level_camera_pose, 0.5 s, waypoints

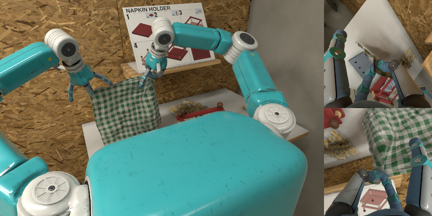R -49 287 783, -22 87 44, -74 -44 50, 0, tips 0 3 118, 75 0 122, 0 9 124, -76 0 122. L -273 295 679, 5 88 47, -42 -41 81, 0, tips 0 1 121, 76 0 122, 0 -5 123, -75 0 122. Base. Camera 603, -2 49 87, 100 4 0
R488572446478587544426456550000t500500500i500500500m500500500r500500500 L432574420505588547458459581000t500500500i500500500m500500500r500500500 B500500500

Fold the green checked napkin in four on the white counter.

R488572446478587545427455552000t500526472m500455442 L431574420505588546458460581000t500469465m500542441
